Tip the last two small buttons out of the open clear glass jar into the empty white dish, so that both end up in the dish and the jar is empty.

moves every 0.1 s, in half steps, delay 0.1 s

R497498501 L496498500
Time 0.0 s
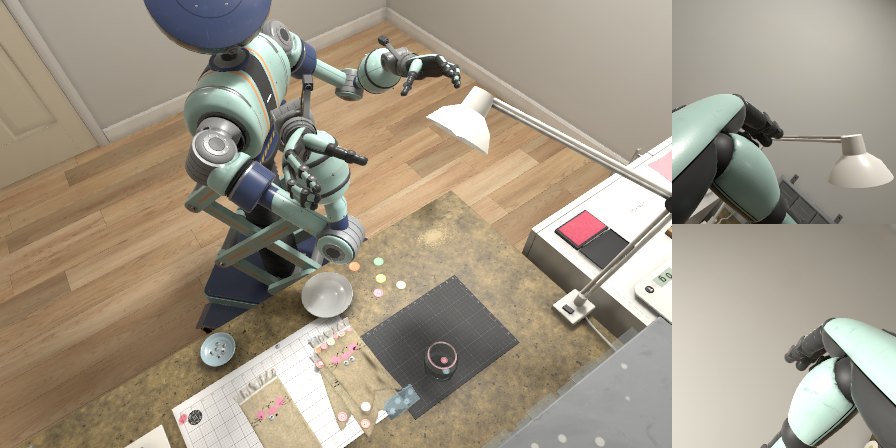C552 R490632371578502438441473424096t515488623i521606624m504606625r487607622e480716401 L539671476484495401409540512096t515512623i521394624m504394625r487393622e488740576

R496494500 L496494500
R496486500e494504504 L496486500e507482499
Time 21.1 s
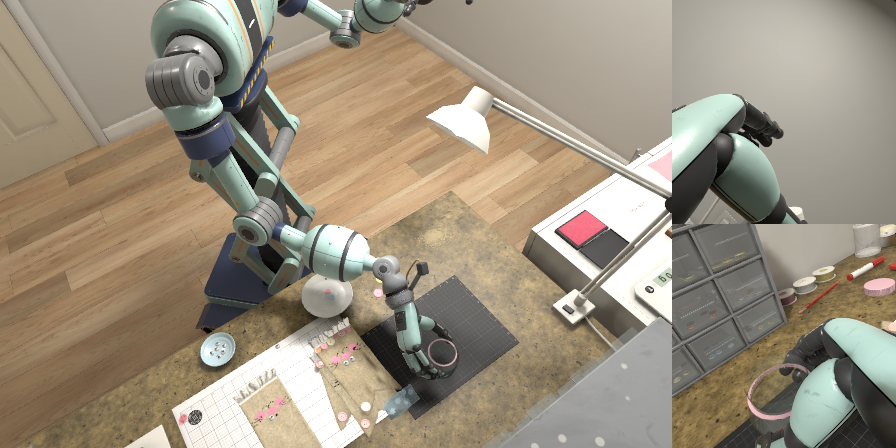C552 R535747341572563471462500407064t515510625i521587625m504589625r488586622e433709412 L539621476484495401409540513096t515512623i521394624m504394625r487393622e488690576

hold
hold
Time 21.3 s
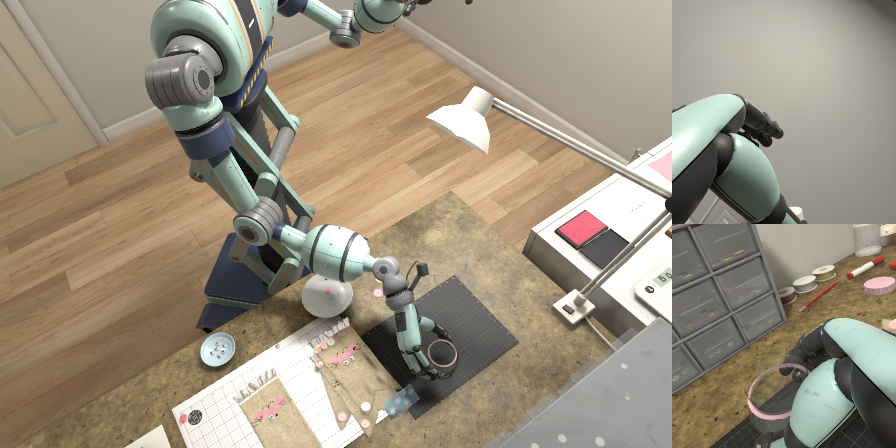C552 R535748341572563471462500407064t515510625i521587625m504589625r488586622e433709412 L539621476484495401409540513096t515512623i521394624m504394625r487393622e488690576

hold
Rt500515499i499491500m500496500r501498500
Rt501500500i500499500m500499500r500499500
Rt500499500i500501500m500501500r500501500
hold
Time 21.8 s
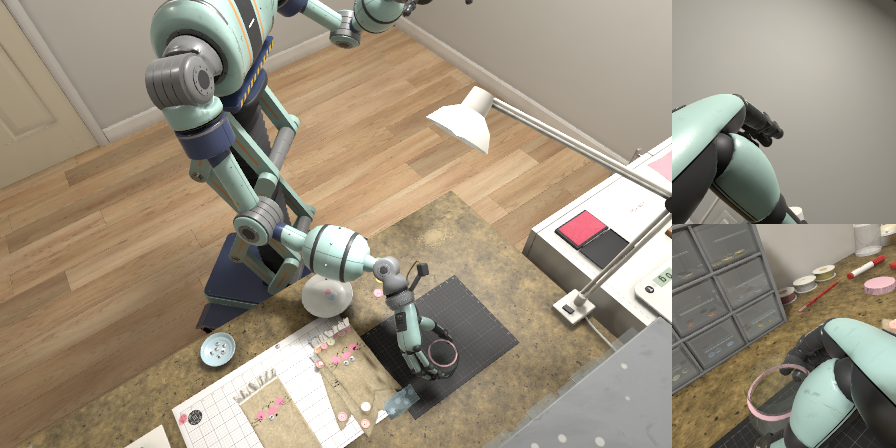C552 R535748341572563471462500407067t516507625i521588625m504590626r488587622e433709412 L539621476484495401409540513096t515512623i521394624m504394625r487393622e488690576

Rt500501500i500501500m500501500r500502500
R496498500t500501500i500501500m500502500r500502500
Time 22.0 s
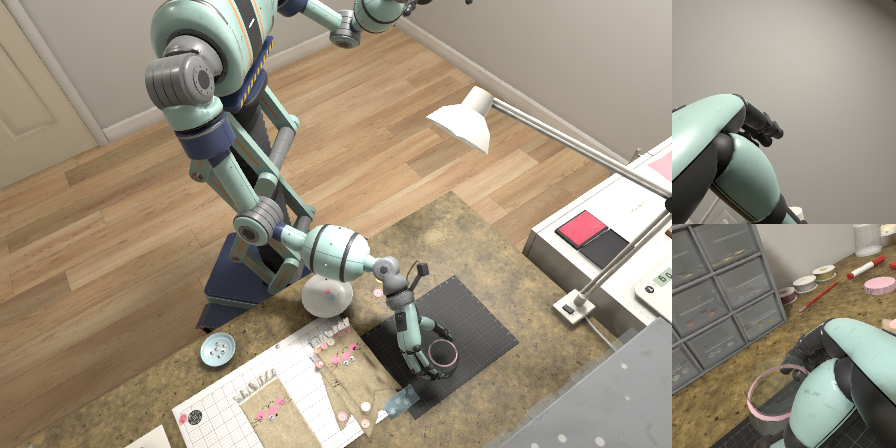C552 R535748341572563471462500407068t515507625i521589625m504591625r488588622e433709412 L539621476484495401409540513096t515512623i521394624m504394625r487393622e488690576

Rt500496500i500505500m500505500r500505500
Rt500489500i500508500m500508500r500508500
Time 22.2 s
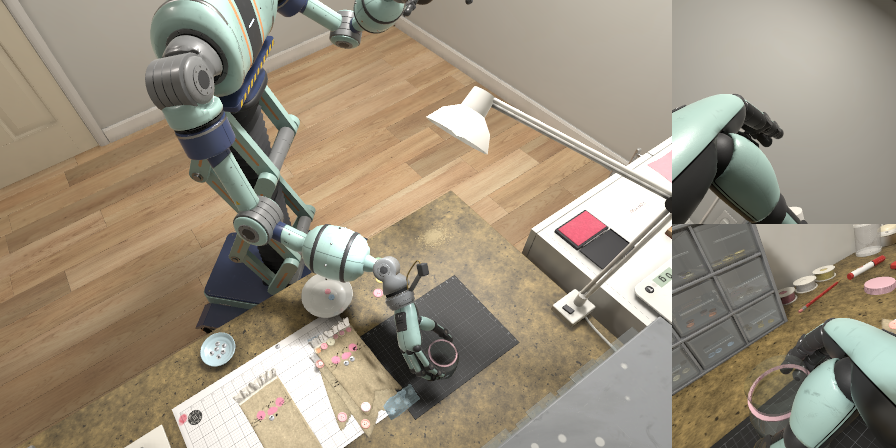C552 R535748341572563471462500407071t515506625i521591626m504593626r488590622e433709412 L539621476484495401409540513096t515512623i521394624m504394625r487393622e488690576

Rt500487500i500510500m500510500r500510500
Ri500508500m500508500r500508500
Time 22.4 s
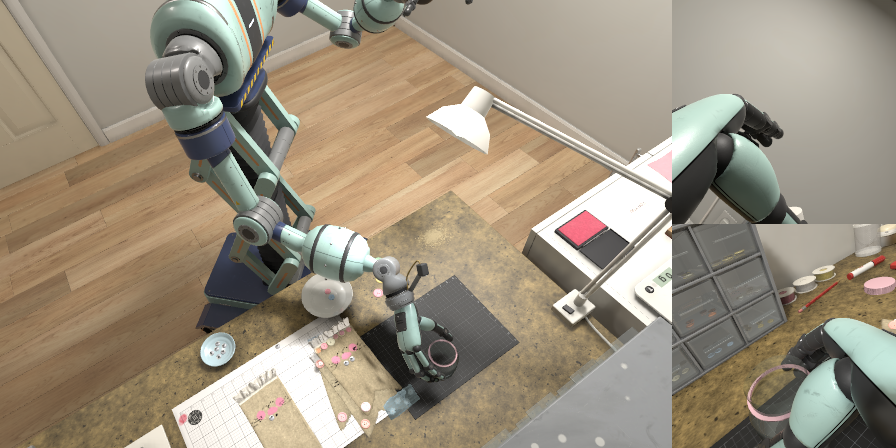C552 R535748341572563471462500407083t515499625i521596626m504597626r488595622e433709412 L539621476484495401409540513096t515512623i521394624m504394625r487393622e488690576

Ri500503500m500503500
Ri500499500
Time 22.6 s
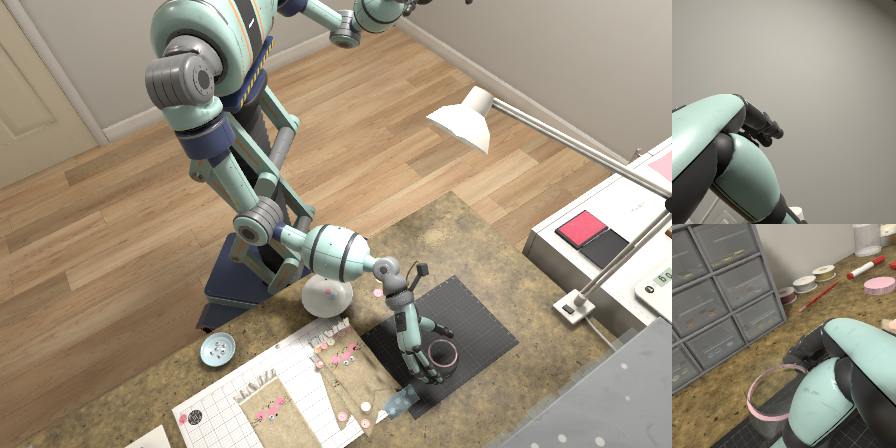C552 R534748341572563471462500407094t515493625i521602625m504603626r488600622e433709412 L539621476484495401409540513096t515512623i521394624m504394625r487393622e488690576

R492492503m500498500
R484486506
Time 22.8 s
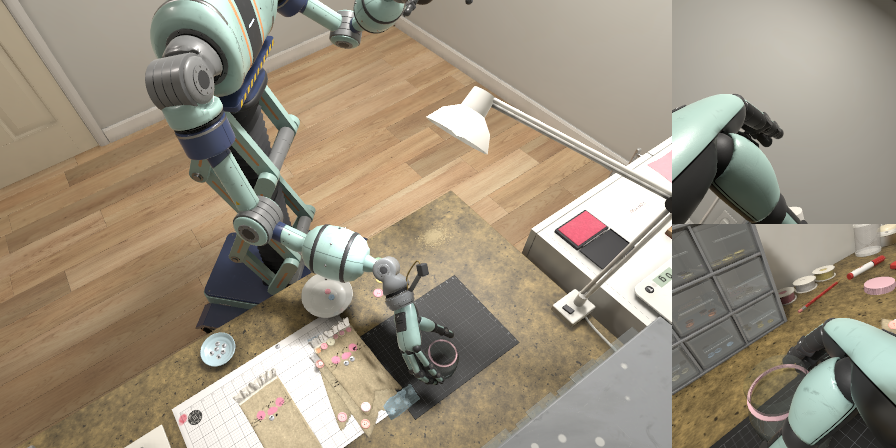C552 R534748341572563471462500407093t515493625i521600626m504602626r488601622e432709412 L539621476484495401409540513096t515512623i521394624m504394625r487393622e488690576

R469474510
R452456517e469506496
